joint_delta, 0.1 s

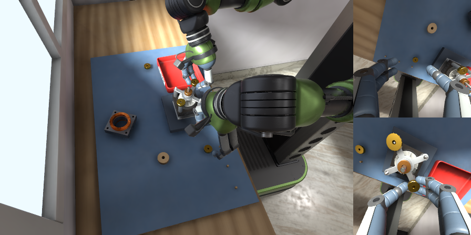R joints -18 5 97 41 -106 90, 442 -27 126, 0 0 -100, 48 -88 0, 14, tips 0 -15 145, 12 16 146, -12 16 146. L joints 4 -1 111 39 -96 114, 472 182 165, 0 0 -100, 32 -95 0, 59, tips 0 39 145, 12 -38 146, -12 -38 146. Torso joints 700. Base. Camera 630 395 637, -17 -51 -84, -97 24 4

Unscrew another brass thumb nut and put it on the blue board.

R499509497501467471487t500511496i500491497m500492498 L500500500500500500501t500500500i500500500m500500500 B500500500
